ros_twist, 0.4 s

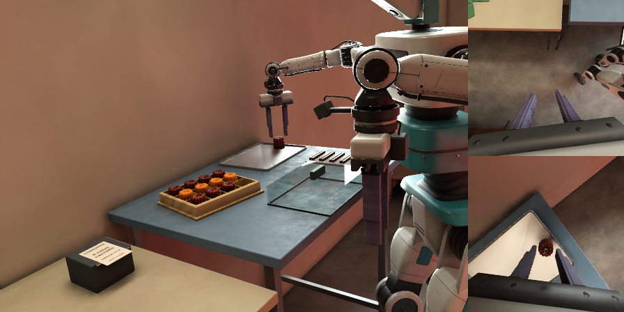R 364 -635 67, 0 0 -100, -100 -7 0, 49. L 363 490 169, 0 0 -100, -51 -86 0, 50. Base. Camera 598 1148 508, -2 -96 -28, -99 5 -10

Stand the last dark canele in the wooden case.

right_twist: {linear: {x: 0.003, y: 0.001, z: -0.036}, angular: {x: 0.01, y: -0.02, z: 0.00}}
right_gripper: {position: 0.042}
left_twist: {linear: {x: 0.000, y: 0.000, z: 0.000}, angular: {x: 0.00, y: 0.00, z: 0.00}}
left_gripper: {position: 0.050}
cmd_vel: {linear: {x: 0.000, y: 0.000}, angular: {z: 0.000}}
